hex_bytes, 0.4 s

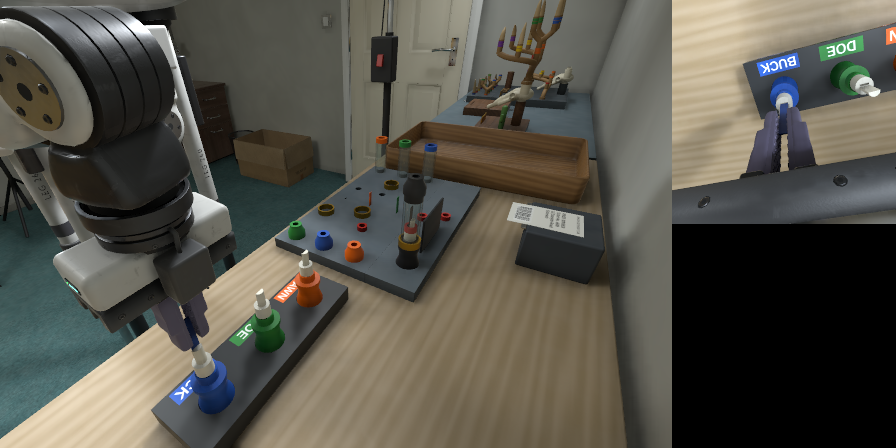R -152 243 204, -6 100 5, 55 0 83, 8. Camera 387, -2 54 84, 100 4 0

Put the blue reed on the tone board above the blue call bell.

7F6803870800800800F2D
